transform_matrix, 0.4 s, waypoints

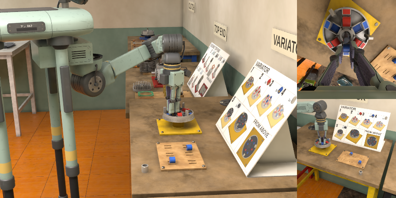R 475 -270 89, 0 0 -100, 16 -99 0, 16. Base. Camera -174 -1504 555, 39 87 -30, 91 -41 -1
matrix: 0.987 0.159 -0.003 0.475 0.159 -0.987 -0.002 -0.270 -0.003 0.001 -1.000 0.089; gripper: 0.016
base: 0.000 0.000 0.000

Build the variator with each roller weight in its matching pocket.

matrix: 0.987 0.158 -0.003 0.475 0.158 -0.987 -0.002 -0.270 -0.003 0.001 -1.000 0.089; gripper: 0.032
